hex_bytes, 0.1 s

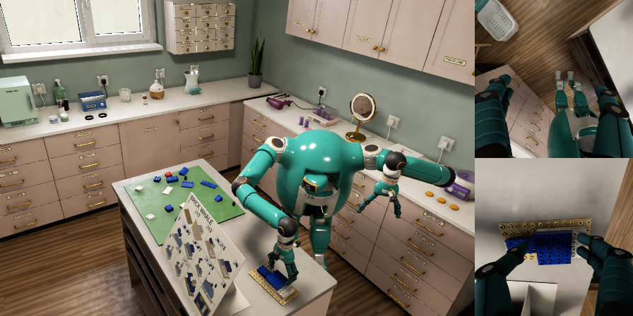R 222 1041 917, 2 100 0, 64 -1 -77, 76, tips 0 -49 146, 12 44 147, -12 44 147. L 607 839 1068, 0 100 0, -100 0 8, 126, tips 0 75 145, 12 -74 147, -12 -74 147. Base. Camera 1105, 3 50 86, 100 -5 0

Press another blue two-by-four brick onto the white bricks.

7ED7087BA7FF7FE7BE43A800800800800800800800800800800800800800800800000800800800800800800800800800800800800
